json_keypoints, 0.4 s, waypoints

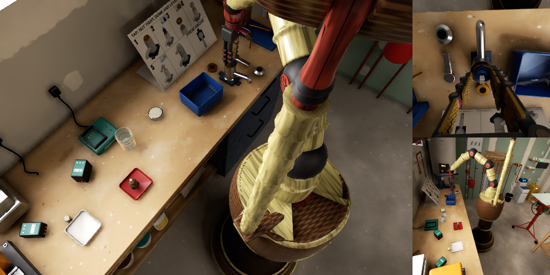R 636 -168 1047, -1 0 -100, -39 92 1, 38. Base. Camera -136 375 2048, 42 -22 -88, -50 -87 -2
{"arm": {"points": [637.8, -168.8, 1167.1, 647.5, -195.0, 1046.9, 624.9, -141.7, 1047.4]}, "base": [0.0, 0.0, 0.000]}

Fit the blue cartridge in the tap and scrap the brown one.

{"arm": {"points": [637.8, -168.4, 1186.4, 649.4, -198.2, 1066.1, 623.7, -137.5, 1066.7]}}
